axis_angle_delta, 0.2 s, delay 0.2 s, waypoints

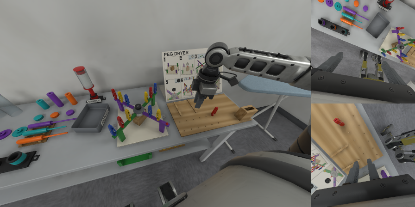R 342 -340 148, 0 1 -100, -86 51 1, 24. L 437 230 425, 0 0 -100, 0 -100 0, 110. Base. Head -24 45. Camera 114 -33 477, 65 -29 -71, -41 -91 0

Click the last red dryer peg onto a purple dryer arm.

right position: -1.2 -8.8 -3.2; rotation: -0.04 0.00 1.00 12.2
left position: 0.0 -0.1 0.0
base: 0.1 0.0 0.0
